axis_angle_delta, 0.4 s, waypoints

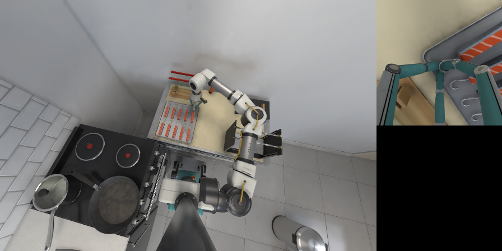R 616 24 36, 0 0 -100, -42 91 0, 0, tips 0 -4 199, 3 2 198, -5 4 199. Camera 124 4 912, 35 5 -93, 14 -99 0

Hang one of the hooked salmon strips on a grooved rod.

position: -2.8 0.2 7.2; rotation: 0.18 0.18 0.97 0.3; thumb: 0.0 0.5 -0.2; index: -0.3 -0.3 -0.1; middle: 0.5 -0.4 -0.3
